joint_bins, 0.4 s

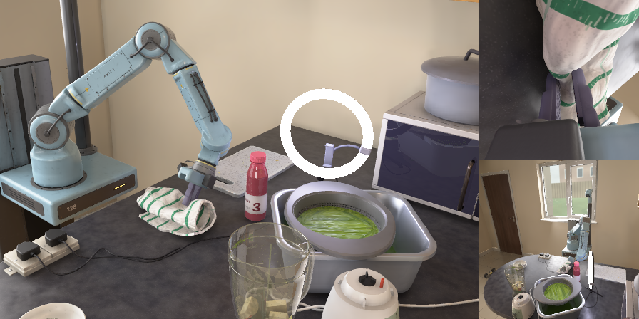R joints -45 46 -22 108 -36 55 29, 494 131 33, 0 -58 -82, 1 -82 58, 14. Torso joints 590. Camera 1325 -762 716, -54 73 -41, 80 61 3

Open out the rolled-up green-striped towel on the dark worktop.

137 111 140 127 140 128 116 128 128
